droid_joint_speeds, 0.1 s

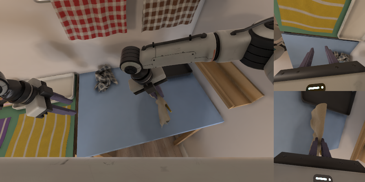R joints 88 9 -106 94 78 -100 -106, 431 -100 112, 11 -45 -89, 18 -87 46, 14. L joints 89 83 -110 126 81 -52 -17, 377 288 99, 21 -29 -93, 86 51 4, 50. Torso joints 377. Base. Head 0 56. Camera 141 0 574, 56 0 -83, 0 -100 0

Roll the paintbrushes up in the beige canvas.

[-0.05, -0.02, 0.15, -0.03, 0.06, 0.12, -0.01, 0.92, 0.00, 0.00, 0.00, 0.00, 0.00, 0.00, 0.00, 0.61, 0.000, 0.000, 0.000, 0.00, 0.00, 0.00]
